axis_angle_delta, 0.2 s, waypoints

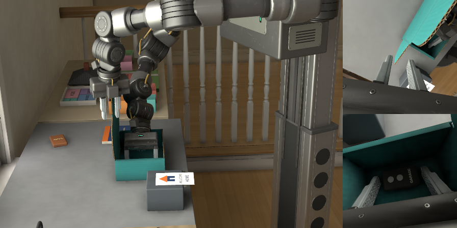R 470 -95 21, 27 65 -71, 93 -38 0, 84. L 577 -57 249, -1 -14 -99, -100 8 0, 30. Base. Camera 1052 1465 863, -38 -85 -36, -91 42 -3

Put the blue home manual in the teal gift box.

right position: -0.4 -0.9 6.0; rotation: 0.59 -0.72 -0.36 0.4; gripper: 9.0
left position: 0.1 0.0 -0.1
base: 0.0 0.0 0.0
